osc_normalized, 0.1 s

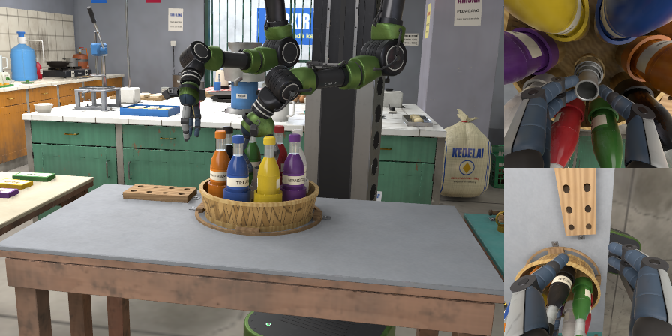R 390 -286 953, 0 0 -100, -92 -39 0, 58, tips 0 -38 145, 12 37 146, -12 37 147. L 428 -26 891, -2 4 -100, 31 -95 -4, 26, tips 0 22 144, 12 -22 146, -12 -21 146. Base. Camera 1627 663 1210, -84 -50 -23, -51 86 1

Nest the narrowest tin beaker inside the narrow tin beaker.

[0.000, 0.000, 0.000, 0.000, 0.000, 0.000, 0.07, 0.000, 0.000, 0.000, 0.000, 0.000, 0.000, 0.000, 0.000, 0.000, -0.002, 0.001, -0.022, 0.000, 0.000, 0.000, 0.82, 0.000, 0.000, 0.000, 0.000, 0.000, 0.000, 0.000, 0.000, 0.000, 0.000, 0.000, 0.000]
